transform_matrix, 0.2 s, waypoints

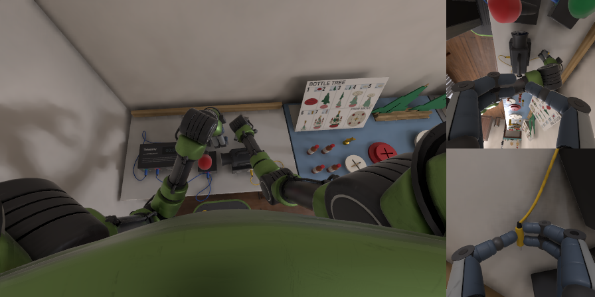R 536 -144 25, -6 2 -100, -88 47 6, 7, tips 0 -13 127, 12 11 130, -12 10 130. L 383 -31 364, -1 -30 -95, 100 -2 0, 14, tips 0 16 130, 12 -15 131, -12 -15 131. Base. Camera 89 -5 984, 37 -3 -93, -9 -100 0
right matrix: -0.466 -0.883 -0.055 0.536 -0.885 0.465 0.024 -0.144 0.004 0.060 -0.998 0.025; gripper: 0.007; thumb: 0.000 -0.013 0.127; index: 0.012 0.011 0.130; middle: -0.012 0.010 0.130
left matrix: 0.023 1.000 -0.008 0.383 0.954 -0.025 -0.298 -0.031 -0.298 0.000 -0.954 0.364; gripper: 0.014; thumb: 0.000 0.016 0.130; index: 0.012 -0.015 0.131; middle: -0.012 -0.015 0.131
base: 0.000 0.000 0.000

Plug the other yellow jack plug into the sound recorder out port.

right matrix: -0.466 -0.883 -0.056 0.536 -0.885 0.465 0.023 -0.145 0.005 0.060 -0.998 0.026; gripper: 0.000; thumb: 0.000 -0.009 0.126; index: 0.012 0.007 0.128; middle: -0.012 0.007 0.129
left matrix: 0.023 1.000 -0.008 0.384 0.954 -0.025 -0.298 -0.031 -0.298 0.000 -0.955 0.364; thumb: 0.000 0.016 0.129; index: 0.012 -0.016 0.131
